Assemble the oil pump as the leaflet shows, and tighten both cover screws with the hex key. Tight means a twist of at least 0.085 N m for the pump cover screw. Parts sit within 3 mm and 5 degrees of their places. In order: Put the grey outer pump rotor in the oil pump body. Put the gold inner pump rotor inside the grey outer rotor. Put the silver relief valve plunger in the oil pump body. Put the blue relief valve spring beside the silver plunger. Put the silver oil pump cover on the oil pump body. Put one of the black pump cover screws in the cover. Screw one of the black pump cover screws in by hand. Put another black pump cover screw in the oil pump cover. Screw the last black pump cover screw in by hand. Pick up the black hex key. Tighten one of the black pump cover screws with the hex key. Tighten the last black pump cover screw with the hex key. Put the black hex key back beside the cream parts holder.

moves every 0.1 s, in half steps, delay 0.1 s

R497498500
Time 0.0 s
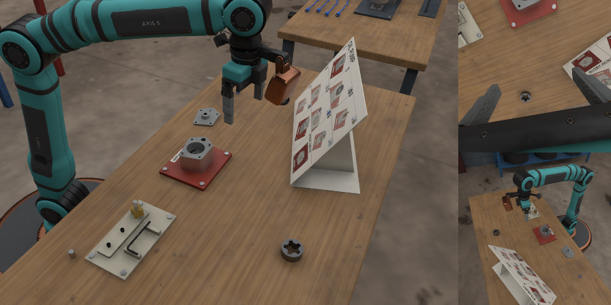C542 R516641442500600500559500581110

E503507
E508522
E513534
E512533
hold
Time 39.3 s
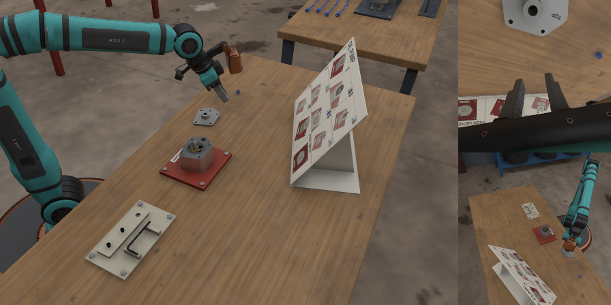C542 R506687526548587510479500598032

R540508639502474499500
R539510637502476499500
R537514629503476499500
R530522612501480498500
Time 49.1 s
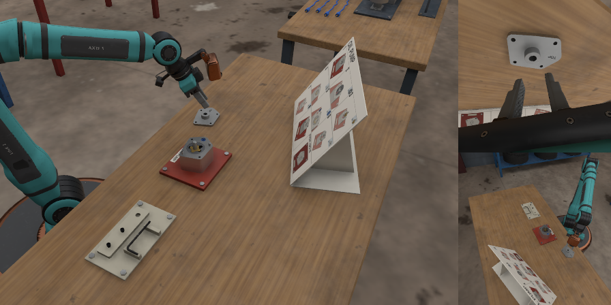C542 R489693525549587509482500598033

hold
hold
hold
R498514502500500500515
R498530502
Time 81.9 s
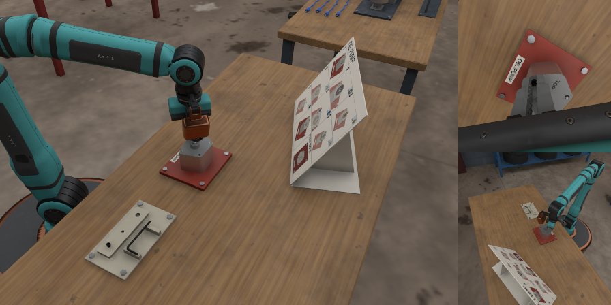C542 R481691478500600500599500515009

R498496502498654500500
R499496502500654500500
R498496501500654500500
R498496501500646500500
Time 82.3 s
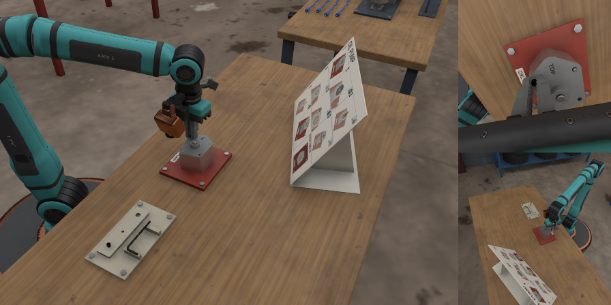C542 R481691478500600499577500437009

R499496502500608500500
hold
R499496502500526500500
hold
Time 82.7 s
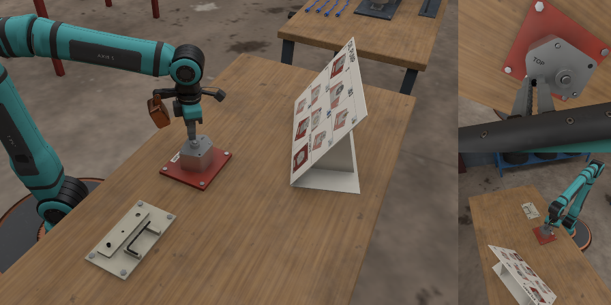C542 R481691478499600500523500403009

hold
hold
hold
R500496502500498500510
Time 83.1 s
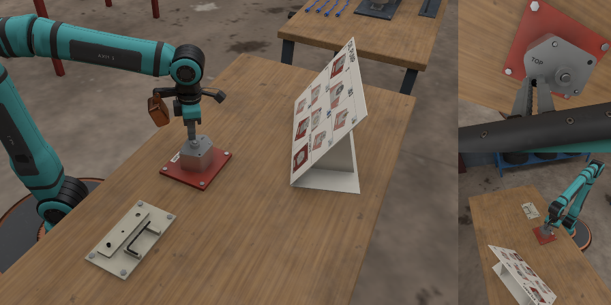C542 R481691478499600500519500402009

R500496502500498500508
hold
hold
R496498499500474500500
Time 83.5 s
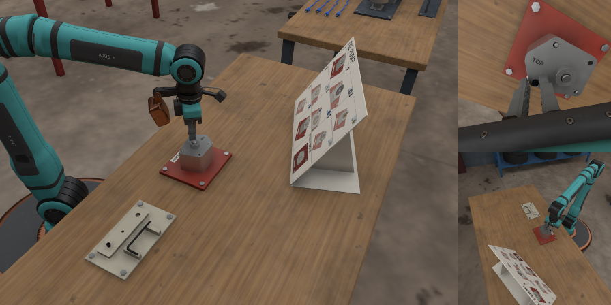C542 R481691478499600500520500402017

R496498499502430498500
R498498500502388498500
R498498499503360499500
R497498501500350500500
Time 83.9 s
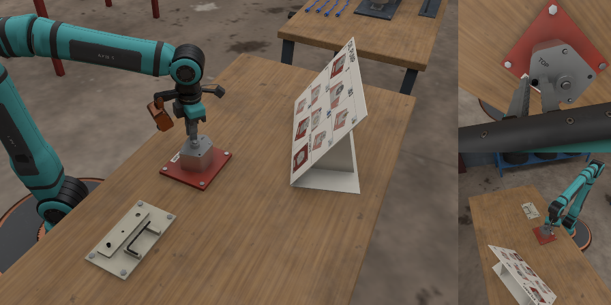C542 R481691478499600500553501415017

R497498500500346500500
R498498501502346499500
R498498501502346499500
R498498501501346498500
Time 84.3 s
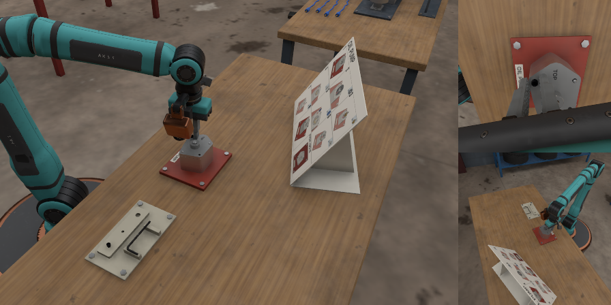C542 R481691478499600500598501482017

R498498500502346498500
R498498500502344498500
R498498499501346498500
R497498501501346498500
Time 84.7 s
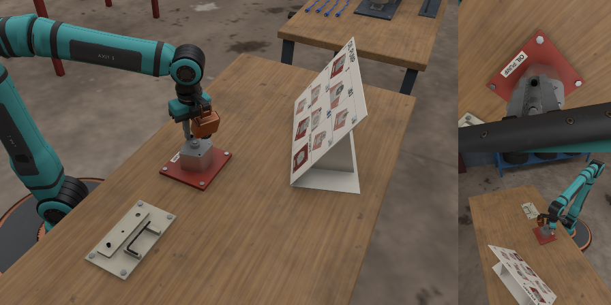C542 R481691478499600500579500561017

R497496500501346499500
R497496499502346499500
R498498501502344499500
R498498500502346500500
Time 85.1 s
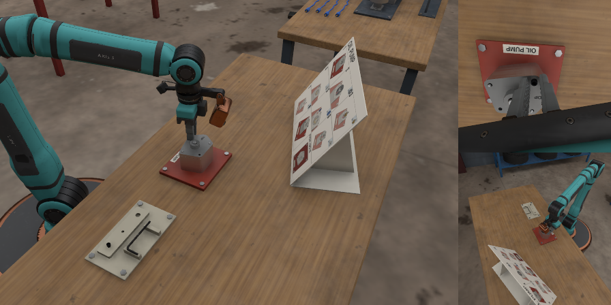C542 R481691478499600500508500600017

R498498500502346500500
R498498500502346500500
R498498499503346499500
R497498500501346498500
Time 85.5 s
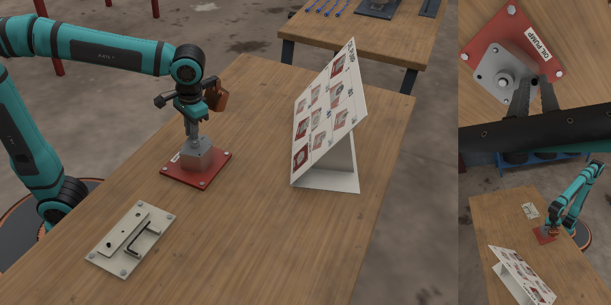C542 R481691478499600500432499573017

R497498500502346499500
R498498501502346499500
R498498501502344499500
R498498500502344500500
